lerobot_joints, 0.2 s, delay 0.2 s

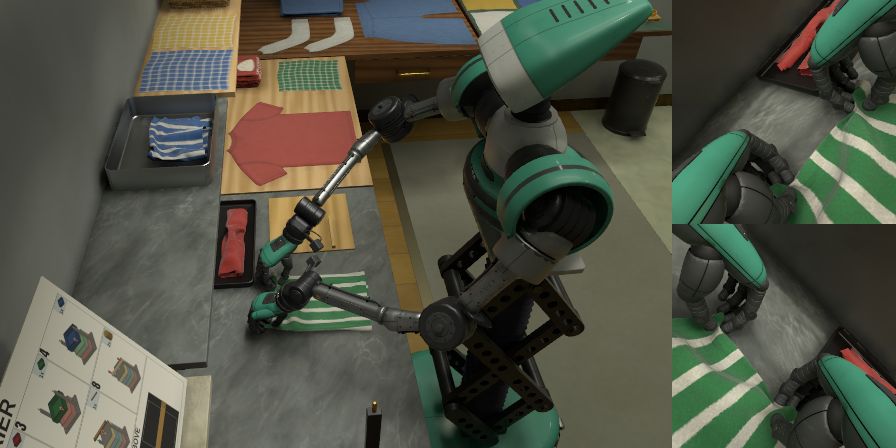R joints 55 35 -84 77 36 -37 47, 562 -113 13, 0 4 -100, 96 29 1, 9, tips 16 39 121, 21 61 124, 4 65 124, -12 62 122, -27 64 110. L joints 37 13 -48 66 26 -46 16, 576 25 13, -1 -5 -100, -92 40 -1, 8, tips 16 -40 121, 21 -60 124, 4 -66 124, -13 -62 121, -28 -64 109. Torso joints 352. Base. Camera 489 1017 1210, -6 -75 -66, -100 8 0
{"right_j1.pos": 54.7, "right_j2.pos": 34.6, "right_j3.pos": -83.9, "right_j4.pos": 76.9, "right_j5.pos": 35.7, "right_j6.pos": -36.6, "right_j7.pos": 46.8, "right_grip.pos": 10, "right_thumb_x.pos": 16.2, "right_thumb_y.pos": 38.7, "right_thumb_z.pos": 121.1, "right_index_x.pos": 21.0, "right_index_y.pos": 60.8, "right_index_z.pos": 124.0, "right_middle_x.pos": 4.0, "right_middle_y.pos": 65.0, "right_middle_z.pos": 123.8, "right_ring_x.pos": -12.4, "right_ring_y.pos": 62.3, "right_ring_z.pos": 121.7, "right_little_x.pos": -27.3, "right_little_y.pos": 64.4, "right_little_z.pos": 109.5, "left_j1.pos": 37.0, "left_j2.pos": 12.6, "left_j3.pos": -48.3, "left_j4.pos": 65.6, "left_j5.pos": 26.3, "left_j6.pos": -46.3, "left_j7.pos": 15.7, "left_grip.pos": 8, "left_thumb_x.pos": 16.1, "left_thumb_y.pos": -40.2, "left_thumb_z.pos": 120.9, "left_index_x.pos": 21.0, "left_index_y.pos": -60.5, "left_index_z.pos": 123.6, "left_middle_x.pos": 3.8, "left_middle_y.pos": -65.8, "left_middle_z.pos": 124.0, "left_ring_x.pos": -12.6, "left_ring_y.pos": -62.3, "left_ring_z.pos": 121.4, "left_little_x.pos": -28.0, "left_little_y.pos": -64.2, "left_little_z.pos": 109.4, "t1.pos": 351.7, "forward.pos": 0.0, "left.pos": 0.0, "turn_left.pos": 0.0}

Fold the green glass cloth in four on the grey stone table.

{"right_j1.pos": 54.1, "right_j2.pos": 35.0, "right_j3.pos": -84.0, "right_j4.pos": 77.1, "right_j5.pos": 35.4, "right_j6.pos": -36.5, "right_j7.pos": 47.1, "right_grip.pos": 3, "right_thumb_x.pos": 16.2, "right_thumb_y.pos": 41.7, "right_thumb_z.pos": 120.1, "right_index_x.pos": 20.9, "right_index_y.pos": 58.6, "right_index_z.pos": 123.1, "right_middle_x.pos": 4.0, "right_middle_y.pos": 62.7, "right_middle_z.pos": 123.9, "right_ring_x.pos": -12.4, "right_ring_y.pos": 59.3, "right_ring_z.pos": 121.7, "right_little_x.pos": -27.2, "right_little_y.pos": 61.4, "right_little_z.pos": 109.5, "left_j1.pos": 36.3, "left_j2.pos": 13.1, "left_j3.pos": -48.3, "left_j4.pos": 66.2, "left_j5.pos": 26.3, "left_j6.pos": -46.6, "left_j7.pos": 15.8, "left_grip.pos": 0, "left_thumb_x.pos": 16.2, "left_thumb_y.pos": -44.0, "left_thumb_z.pos": 120.2, "left_index_x.pos": 21.0, "left_index_y.pos": -57.1, "left_index_z.pos": 122.9, "left_middle_x.pos": 3.8, "left_middle_y.pos": -60.6, "left_middle_z.pos": 123.9, "left_ring_x.pos": -12.6, "left_ring_y.pos": -58.8, "left_ring_z.pos": 121.5, "left_little_x.pos": -27.0, "left_little_y.pos": -60.7, "left_little_z.pos": 109.4, "t1.pos": 351.4, "forward.pos": -0.1, "left.pos": 0.0, "turn_left.pos": 0.0}
